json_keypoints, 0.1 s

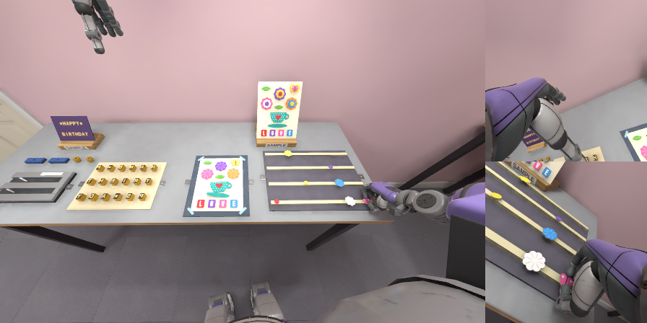R 255 -538 8, 0 0 -100, 98 -19 0, 8, tips 17 29 107, 18 62 108, 6 43 74, -10 40 65. L 552 182 492, 0 0 -100, -100 0 0, 96, tips 15 12 123, 21 -106 124, 4 -106 125, -13 -107 122. Base. Head -11 52. Camera 86 -15 596, 61 -12 -78, -20 -98 0
{"right": {"points": [254.7, -538.0, 128.1, 240.8, -535.5, 8.1, 268.4, -541.0, 8.1], "thumb": [17.4, 29.4, 106.5], "index": [17.8, 61.8, 108.3], "middle": [6.3, 43.4, 73.8], "ring": [-10.0, 40.4, 65.5]}, "left": {"points": [552.2, 182.5, 611.7, 494.4, 182.2, 491.6, 610.4, 182.1, 491.8], "thumb": [15.1, 12.0, 123.1], "index": [21.1, -105.7, 124.2], "middle": [4.0, -106.2, 125.3], "ring": [-12.5, -106.9, 121.5]}, "base": [0.0, 0.0, 0.000], "head": [-0.198, 0.899]}

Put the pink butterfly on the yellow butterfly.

{"right": {"points": [254.7, -538.0, 133.1, 244.8, -536.3, 13.1, 264.4, -540.2, 13.1], "thumb": [17.4, 32.4, 105.5], "index": [18.7, 57.6, 106.6], "middle": [6.3, 43.5, 71.2], "ring": [-10.0, 40.3, 62.8]}, "left": {"points": [552.3, 182.5, 611.7, 494.5, 182.2, 491.6, 610.5, 182.1, 491.8]}, "base": [0.0, -0.1, 0.000]}
